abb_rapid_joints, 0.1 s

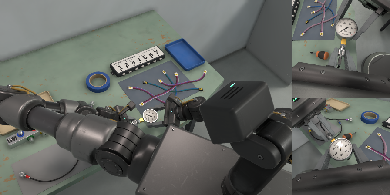R joints 73 -18 -118 57 -9 18 -115, 439 317 100, -18 82 -55, 94 30 15, 62. L joints -4 82 -42 132 -6 -32 -132, 385 370 95, 61 -27 -74, -64 -72 -26, 19. Torso joints 798. Camera -242 99 1124, 58 21 -78, 41 -91 6
T_ROB_R: MoveAbsJ [72.9,-18.5,-117.5,57.3,-9.0,18.0,-115.3], vmax, fine, tool0;
T_ROB_R: g_MoveTo 61.9;
T_ROB_L: MoveAbsJ [-4.3,82.3,-41.7,132.0,-6.5,-31.5,-132.5], vmax, fine, tool0;
T_ROB_L: g_MoveTo 19.1;
Set_torso [797.7];

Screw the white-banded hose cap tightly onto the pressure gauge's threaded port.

T_ROB_R: MoveAbsJ [72.6,-18.4,-117.5,57.6,-8.8,16.9,-115.3], vmax, fine, tool0;
T_ROB_R: g_MoveTo 52.0;
T_ROB_L: MoveAbsJ [-10.1,79.0,-42.7,134.3,8.5,-39.7,-151.2], vmax, fine, tool0;
T_ROB_L: g_MoveTo 0.0;
